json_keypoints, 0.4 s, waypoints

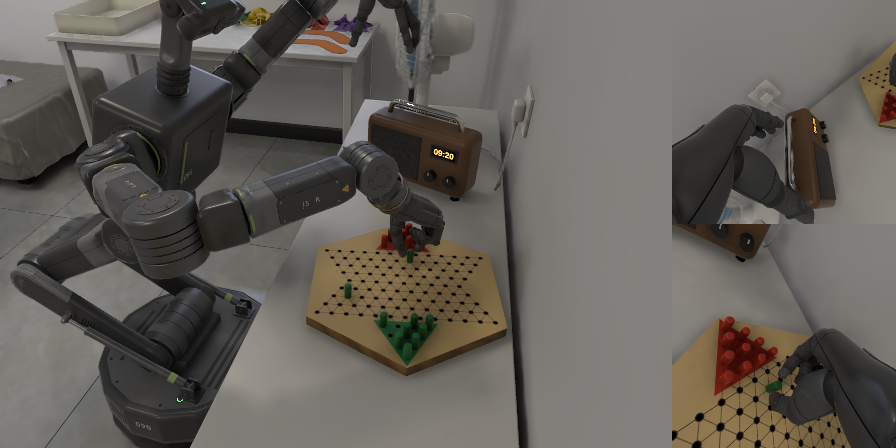R 645 -141 52, 0 0 -100, 74 67 0, 9, tips 15 30 124, 15 64 126, 6 43 74, -10 40 66, -21 39 59. L 512 138 330, 0 0 -100, -100 0 0, 96, tips 15 12 123, 21 -106 124, 4 -106 125, -13 -107 122, -28 -104 102. Base. Camera 734 -895 625, -24 78 -57, 96 29 0
{"right": {"points": [644.9, -141.2, 172.0, 634.2, -150.5, 52.0, 655.4, -131.2, 52.0], "thumb": [14.5, 29.7, 124.1], "index": [15.1, 63.7, 125.5], "middle": [6.3, 43.0, 74.0], "ring": [-9.6, 40.1, 65.9], "little": [-21.4, 39.0, 59.5]}, "left": {"points": [512.3, 137.9, 450.0, 454.0, 137.8, 330.2, 570.0, 137.9, 329.9], "thumb": [15.1, 12.0, 123.1], "index": [21.1, -105.6, 124.2], "middle": [4.0, -106.2, 125.3], "ring": [-12.5, -106.9, 121.5], "little": [-28.1, -104.4, 102.2]}, "base": [0.0, 0.0, 0.000]}

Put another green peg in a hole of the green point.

{"right": {"points": [644.9, -140.8, 166.4, 637.3, -147.2, 46.4, 652.2, -133.7, 46.5], "thumb": [15.0, 36.6, 124.2], "index": [15.7, 54.3, 125.7], "middle": [6.2, 43.1, 74.2], "little": [-21.2, 39.1, 59.5]}, "left": {"points": [512.4, 137.9, 450.0, 454.0, 137.9, 330.2, 570.0, 138.0, 329.9]}, "base": [-0.2, 0.0, 0.000]}
